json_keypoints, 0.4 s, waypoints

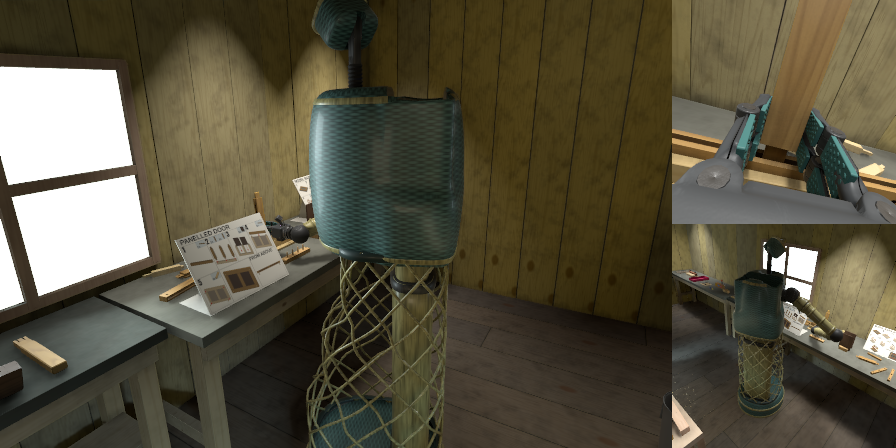R 604 -543 133, 92 -38 1, -38 -92 -1, 40. Base. Camera -145 1305 738, 19 -94 -29, -98 -19 -4
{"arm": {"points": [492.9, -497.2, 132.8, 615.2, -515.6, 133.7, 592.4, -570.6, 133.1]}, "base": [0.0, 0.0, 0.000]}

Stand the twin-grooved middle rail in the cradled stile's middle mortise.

{"arm": {"points": [489.9, -494.7, 124.9, 610.5, -516.1, 129.6, 591.6, -563.0, 129.2]}, "base": [-0.2, 0.0, -0.001]}
